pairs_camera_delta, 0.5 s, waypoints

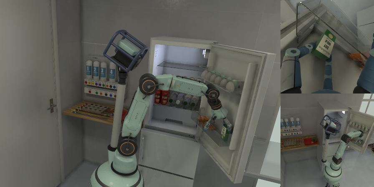R 497 200 1228, 43 83 36, -30 -24 92, 97, tips 0 -43 148, 97 56 127, -9 10 148. Base. Camera 925, 7 -95 -31

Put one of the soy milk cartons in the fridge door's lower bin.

position x=+0 y=+3 z=+1 rotation rx=+0.1 ry=-0.1 rz=+0.3 grip=+19 thumb thumb_x=+0 thumb_y=-23 thumb_z=-2 index index_x=+0 index_y=+0 index_z=+0 middle middle_x=-5 middle_y=+1 middle_z=+0 | base forward=+0 left=+0 turn_left=+0.0
